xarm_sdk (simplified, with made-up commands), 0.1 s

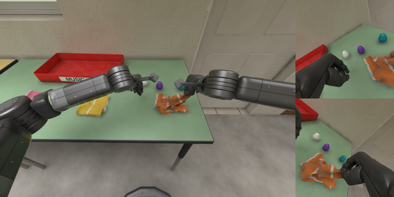R 523 -178 127, 18 3 -98, 98 -5 18, 0, tips 15 45 121, 21 54 124, 4 55 124, -12 52 122, -28 54 109. L 564 37 96, 11 -16 -98, -99 1 -11, 0, tips 14 -40 124, 22 -55 126, 4 -54 125, -13 -55 121, -28 -57 109. Base. Head 0 40. Camera 142 0 511, 68 0 -74, 0 -100 0
right.set_servo_cartesian([523.3, -177.9, 127.3, 169.4, -2.1, 87.5])
right.set_gripper_position(0)
right.move_thumb(15.3, 45.4, 121.3)
right.move_index(21.3, 54.1, 124.3)
right.move_middle(4.0, 55.3, 124.2)
right.move_ring(-12.5, 51.6, 121.9)
right.move_little(-28.1, 53.7, 109.2)
left.set_servo_cartesian([564.1, 37.2, 96.5, -173.7, -9.0, -91.3])
left.set_gripper_position(0)
left.move_thumb(14.5, -39.6, 124.1)
left.move_index(21.5, -54.5, 125.7)
left.move_middle(4.3, -54.4, 125.2)
left.move_ring(-12.6, -54.7, 121.4)
left.move_little(-27.5, -56.6, 109.2)
base.move(0.0, 0.0, 0.0)
head.move(0.0, 40.0)

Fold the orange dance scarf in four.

right.set_servo_cartesian([525.5, -167.6, 154.8, 165.0, -0.8, 88.6])
right.set_gripper_position(1)
right.move_thumb(15.9, 50.3, 119.5)
right.move_index(20.5, 49.8, 122.7)
right.move_middle(4.2, 53.5, 123.4)
right.move_ring(-12.5, 51.5, 122.0)
right.move_little(-28.0, 53.7, 109.3)
left.set_servo_cartesian([563.0, 41.0, 99.1, -173.1, -15.4, -92.5])
left.set_gripper_position(61)
left.move_thumb(15.5, -36.6, 124.1)
left.move_index(20.5, -56.5, 125.7)
left.move_middle(4.3, -57.4, 125.2)
left.move_ring(-12.6, -57.7, 121.4)
left.move_little(-27.5, -60.2, 109.2)
base.move(0.0, 0.2, 0.0)
